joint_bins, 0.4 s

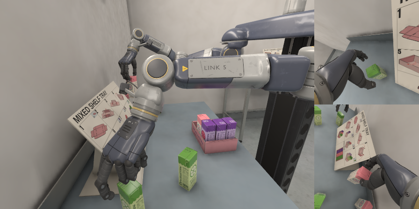R joints 55 86 -48 53 84 -92 -39, 584 -421 1143, 0 0 -100, 82 57 0, 34, tips 16 19 124, 23 68 125, 7 68 125, -10 43 56, -22 42 51. L joints 6 91 -89 37 58 -71 61, 737 125 1028, 0 0 -100, -90 -43 0, 82, tips 14 2 124, 24 -95 125, 6 -95 125, -10 -40 66, -21 -39 60. Torso joints 606. Base. Camera 754 389 1293, -34 -87 -37, -92 39 -7

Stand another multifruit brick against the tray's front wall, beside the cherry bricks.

130 122 132 144 138 114 116 51 127 128 128 128 128 128 128 128 128 128 128 128 128 128 128 128 122 128 125 126 136 122 147 128 116 128 128 139 128 128 139 128 128 128 128 128 128 128 128 128 128 128
